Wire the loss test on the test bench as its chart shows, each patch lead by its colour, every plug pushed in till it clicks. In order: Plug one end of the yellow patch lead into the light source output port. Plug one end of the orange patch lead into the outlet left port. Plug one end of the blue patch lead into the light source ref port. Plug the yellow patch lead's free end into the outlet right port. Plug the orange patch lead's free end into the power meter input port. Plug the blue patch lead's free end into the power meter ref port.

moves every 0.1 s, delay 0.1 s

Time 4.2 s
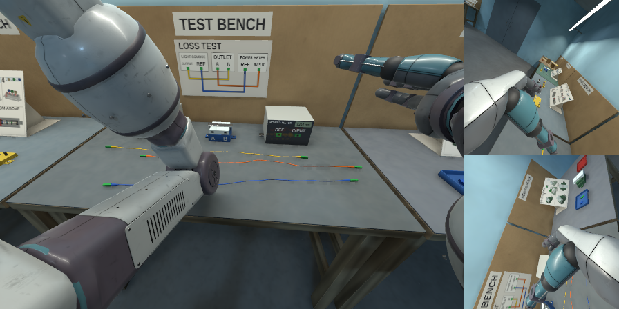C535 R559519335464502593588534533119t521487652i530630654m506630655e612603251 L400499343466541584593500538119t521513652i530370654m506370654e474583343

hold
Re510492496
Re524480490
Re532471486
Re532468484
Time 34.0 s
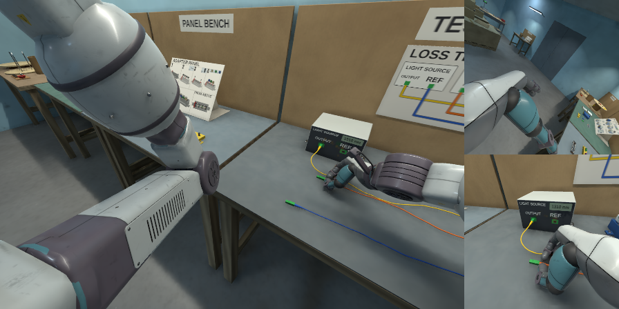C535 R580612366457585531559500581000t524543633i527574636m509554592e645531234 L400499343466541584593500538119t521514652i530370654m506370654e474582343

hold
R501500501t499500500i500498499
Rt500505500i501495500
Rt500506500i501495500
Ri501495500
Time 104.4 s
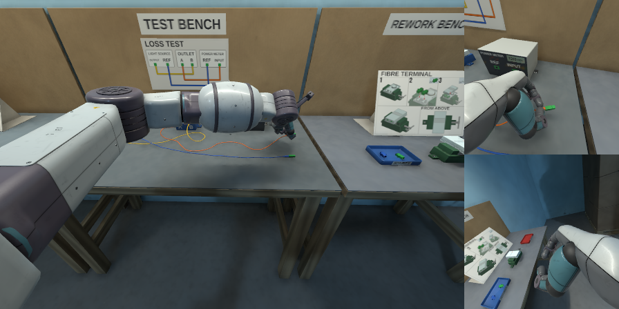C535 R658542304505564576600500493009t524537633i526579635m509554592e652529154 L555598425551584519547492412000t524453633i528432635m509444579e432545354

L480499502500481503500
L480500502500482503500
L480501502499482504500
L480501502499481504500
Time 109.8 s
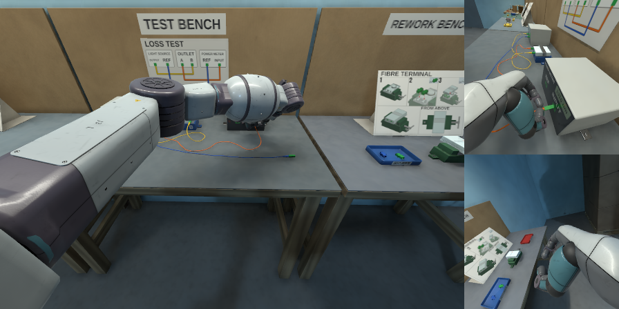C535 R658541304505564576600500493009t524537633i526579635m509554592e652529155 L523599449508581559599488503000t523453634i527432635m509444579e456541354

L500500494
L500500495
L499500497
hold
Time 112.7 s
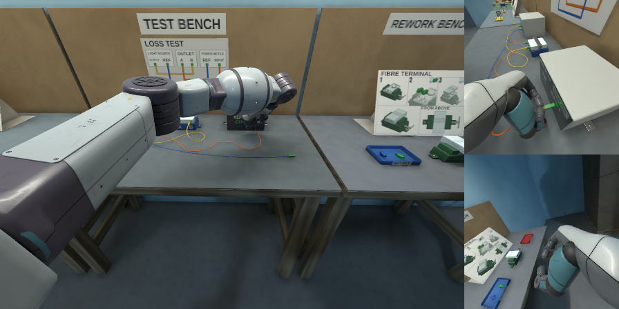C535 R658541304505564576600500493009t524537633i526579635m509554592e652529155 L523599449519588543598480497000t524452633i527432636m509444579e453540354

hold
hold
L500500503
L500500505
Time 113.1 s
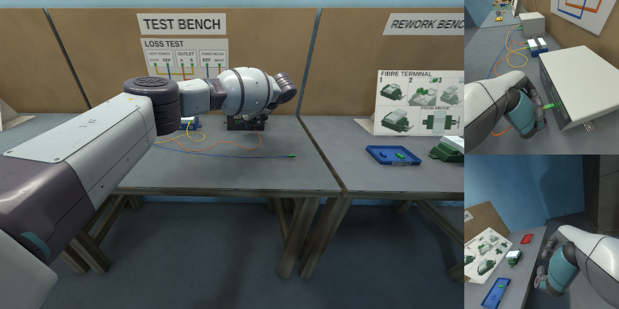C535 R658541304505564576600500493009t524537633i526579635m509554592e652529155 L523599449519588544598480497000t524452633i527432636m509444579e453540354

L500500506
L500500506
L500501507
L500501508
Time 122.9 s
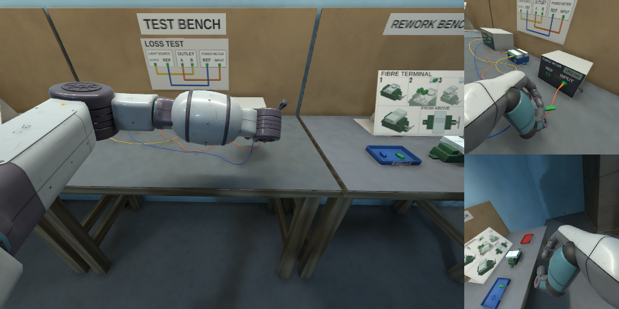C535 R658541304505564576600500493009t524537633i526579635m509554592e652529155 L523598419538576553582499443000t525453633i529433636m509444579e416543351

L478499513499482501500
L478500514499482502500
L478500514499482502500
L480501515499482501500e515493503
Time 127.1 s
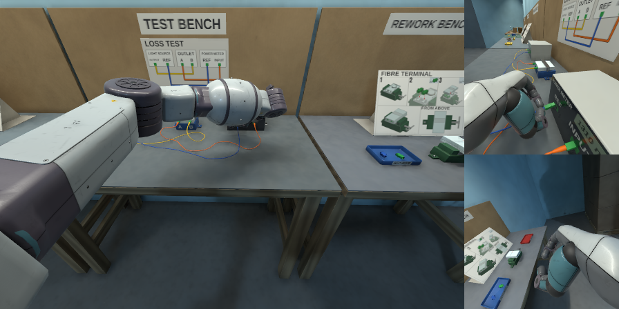C535 R658541304505564576600500493009t524537633i526579635m509554592e652529155 L503599448495582557600506501000t525453634i528433636m509444579e442541355

hold
hold
hold
L500500500497500501500
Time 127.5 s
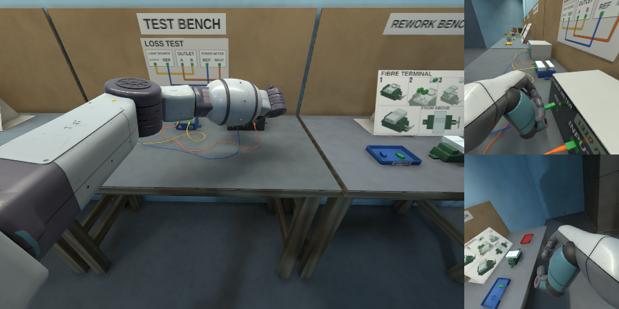C535 R658541304505564576600500493009t524537633i526579635m509554592e652529154 L503599448495582557600506501000t525454634i528433636m509444580e442541355

L500500499493500502500m500501501
L501499499489500502500
L500498499486500502500
L500498499485499503500
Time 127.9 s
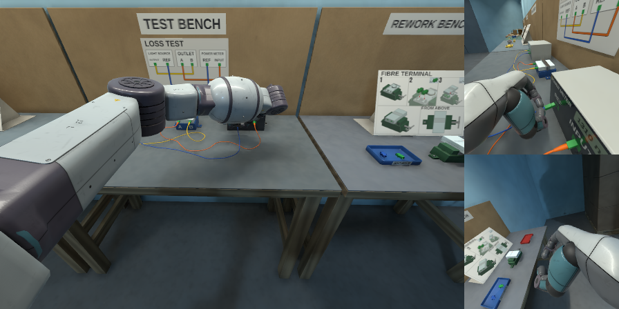C535 R658541304505564576600500493009t524537633i526579635m509554592e652529155 L503599447493588547600508500000t525454634i528433636m509445581e446540355

L501499499486499503500
L501500499489500502500
L500499499493500501500
L499499499497500501500
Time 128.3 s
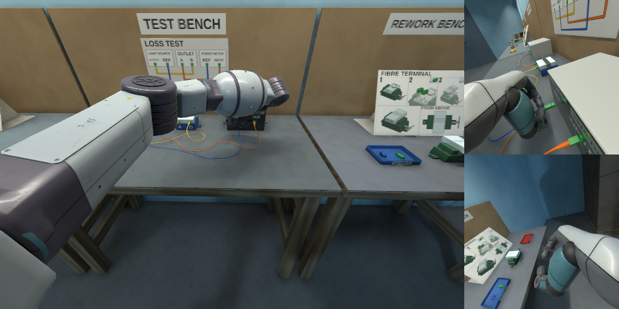C535 R658541304505564576600500493009t524537633i526579635m509554592e652529155 L503599446490595529599511499000t525454634i528433636m509445581e453540354

hold
hold
hold
hold
hold
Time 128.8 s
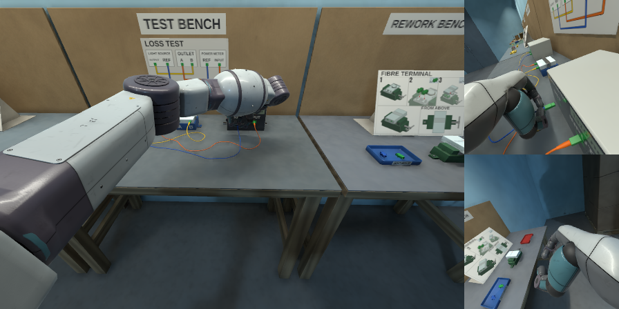C535 R658541304505564576600500493009t524537633i526579635m509554592e652529155 L503599445489595528599512499000t525454634i528433636m509445581e453540354

hold
L500500504
L500500508501500501500
L501500508
L501500506
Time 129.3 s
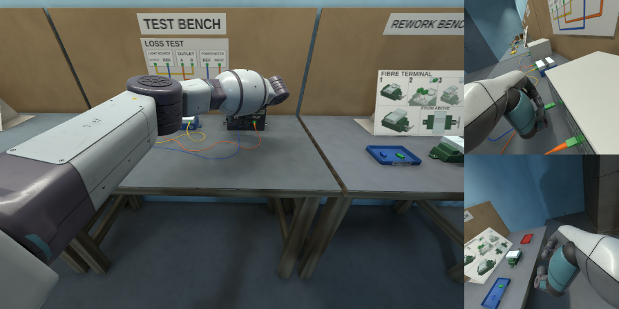C535 R658541304505564576600500493009t524537633i526579635m509554592e652529155 L503599448489595528599512499000t525454634i528433636m509445581e455540354

L500500504
L500500504
hold
Lt501496498
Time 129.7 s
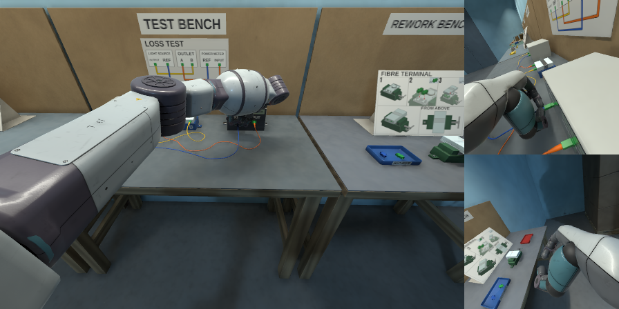C535 R658541304505564576600500493009t524537633i526579635m509554592e652529155 L503599449488595528599512499000t525454634i528433636m509445581e457540354

Lt501495498i501505497m500499499
Lt501494498m500499498
Lt501493497i501506496
Li501507496
Lm500500499
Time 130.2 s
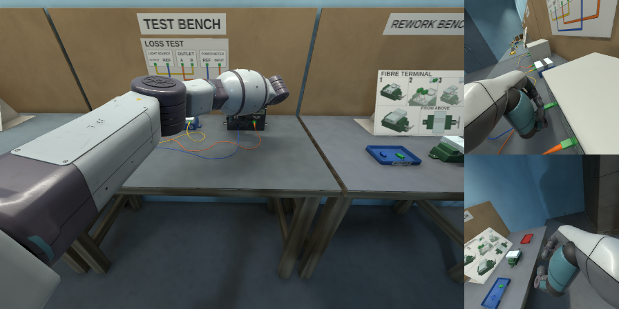C535 R658541304505564576600500493009t524537633i526579635m509554592e652529155 L503599449488595529599512499000t525453634i527433636m509444579e457540354

L500500503
L500500504
L500500505
L500501506
L499501507
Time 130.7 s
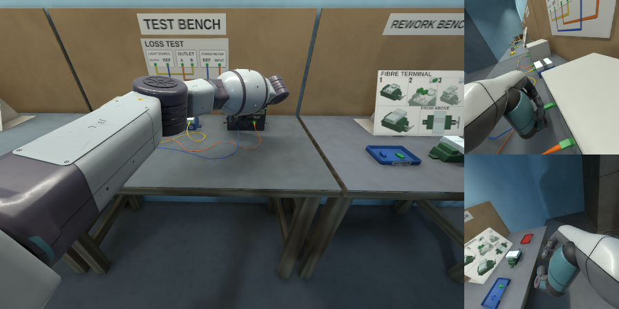C535 R658541304505564576600500493009t524537633i526579635m509554592e652529155 L503599450488595528599512499000t524453634i527433636m509444579e458540354

L499501507
L500501506
L500501506
L500501506
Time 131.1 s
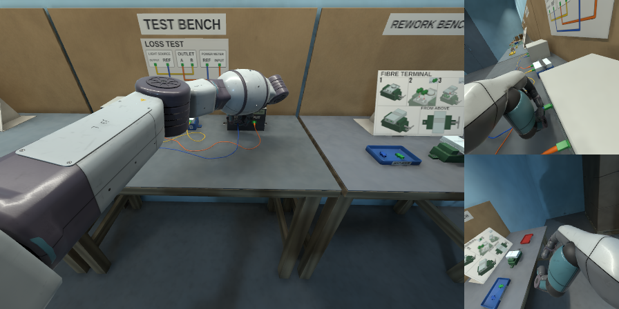C535 R658541304505564577600500493009t524537633i526579635m509554592e652529155 L503599452488595528599512499000t524453634i527433636m509444579e459541354

hold
L500501506
hold
L500501505t500495497i501506497
L499501501t500498499i500502499
L499501497t500501500i500499500
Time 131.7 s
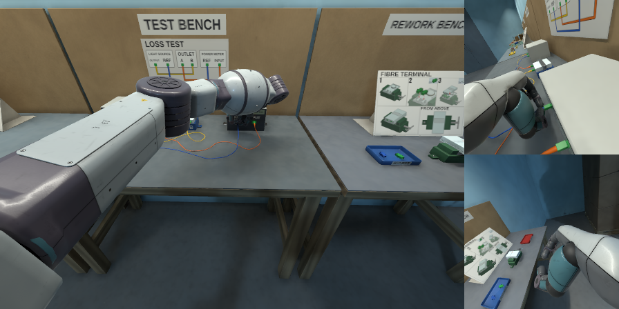C535 R658541304505564577600500493009t524537633i526579635m509554592e652529155 L503599452488595529599512499000t524453634i527433636m509444579e459540354

L499501496
L500500497t500501500i500498500
Lt500502500
Lt500504500i499497500
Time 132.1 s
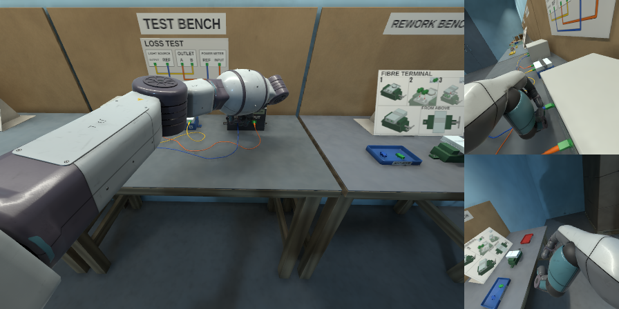C535 R658541304505564576600500493009t524537633i526579635m509554592e652529154 L503599450488595529599512499000t524454634i527432636m509444579e458540354

Lt500507500i499493500m500501506
Lt500507500i499492500m500500507
Lt500503500m500500507
Lm500500507
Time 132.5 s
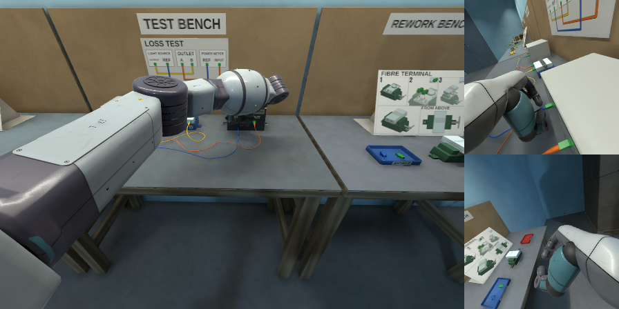C535 R658541304505564576600500493009t524537633i526579635m509554592e652529154 L503599450488595529599512499006t524461634i526424636m509445585e458540354

Lt500499500i500500499m500501506
L500494498t500501500i500498500m500501505
L500487495i500498500
L500481489
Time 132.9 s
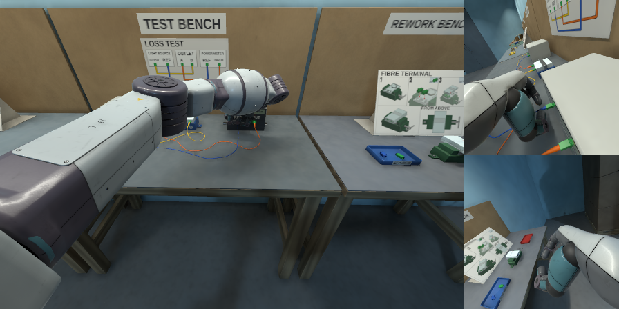C535 R658541304505564576600500493009t524537633i526579635m509554592e652529154 L503598450488595528599513499006t524461634i526422635m509446592e457540354

L500478483e487477501
L498474475501501499500e477464500
L495470468502504498500e466455498
Re500500500 L490471468503508497500e456452494
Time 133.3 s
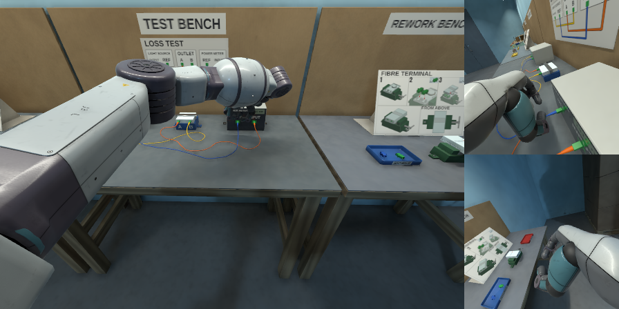C535 R658541304505564576600500493009t524537633i526579635m509554592e652529154 L502587441490595531599512497008t524462634i526421636m509446593e445525353

L487473473504512495500e449459491
L485477477505514494500e445472490
L485478479506514493500
L487477480506514493500
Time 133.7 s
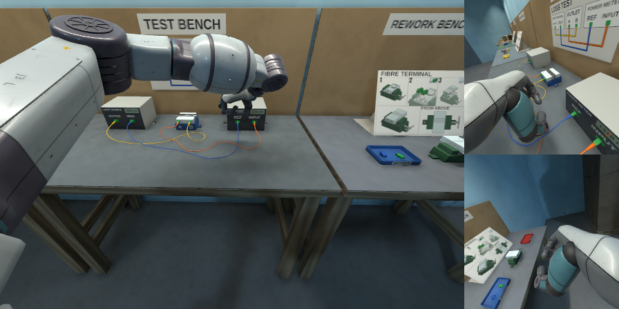C535 R658542304505564577600500493009t524537633i526579635m509554592e652529155 L498576430503591540598506480008t524462634i526421636m509446593e423512349

L487478479506514493500e446500487
L487477480506515493500e446504485
L486477480507515494500
L486476480507514494500
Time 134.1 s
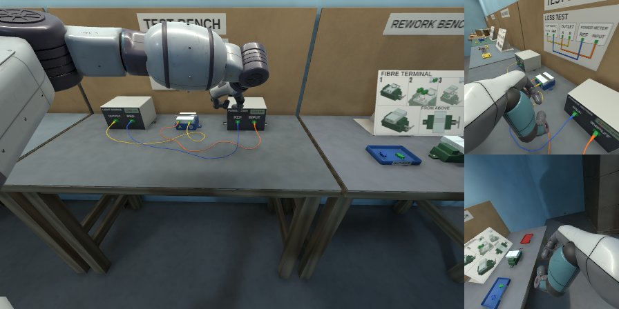C535 R658541304505564576600500493009t524537633i526579635m509554592e652529155 L494567422519587546592501462008t524462634i526421636m509446593e405511345

L486477480506514493500
L487478481506515493500
L487479481507515493500e453520477
L486478481508514493500e453523475
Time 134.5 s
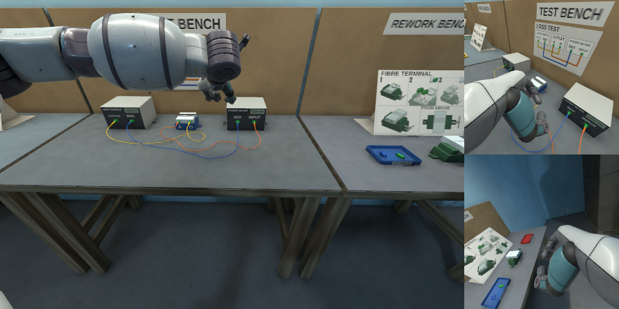C535 R658541304505564577600500493009t524537633i526579635m509554592e652529155 L489556414537579549582498442008t524462634i526421636m509446593e384514336

L486478482507514494500e456523474
L488479483507514494500e461523474
L489482484506513494500e467521475
L491486488504510495500
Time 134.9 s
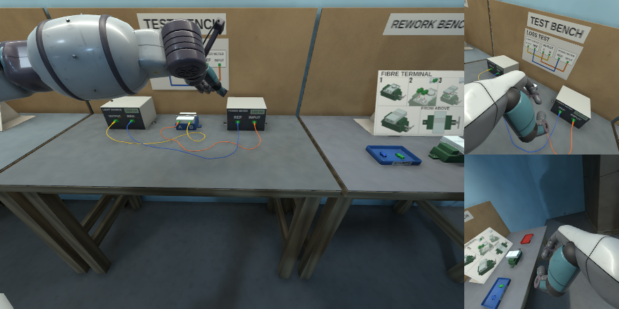C535 R658541304505564577600500493009t524537633i526579635m509554592e652529155 L484546405553569548568499426008t524462634i526421636m509446593e366524325

L494491493503507497500
L497495497502504498500
hold
hold
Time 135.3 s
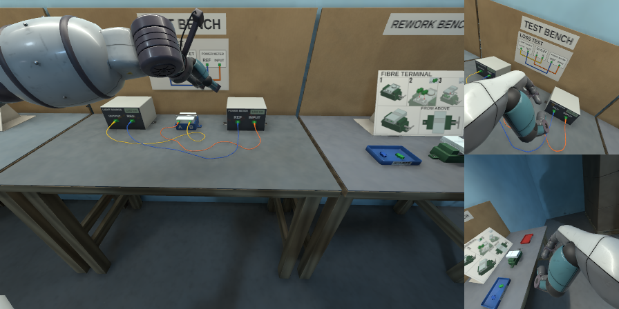C535 R658541304505564576600500493009t524537633i526579635m509554592e652529155 L481541401561564546559500419008t524462634i526421636m509446593e358528318

hold
hold
hold
hold
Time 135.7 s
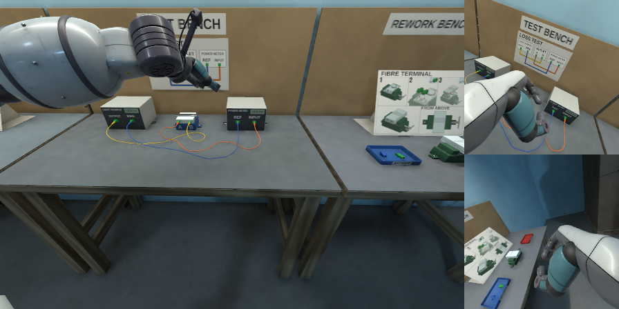C535 R658541304505564576600500493009t524537633i526579635m509554592e652529155 L481541402562564545559500419008t524462634i526421636m509446593e358528318

hold
hold
hold
hold
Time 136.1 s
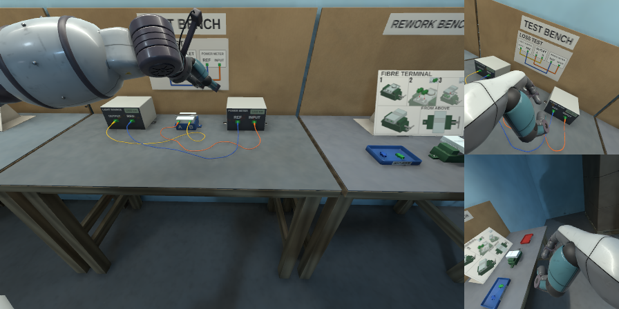C535 R658541304505564576600500493009t524537633i526579635m509554592e652529155 L481541402562564545559500419008t524462634i526421636m509446593e358528318

done
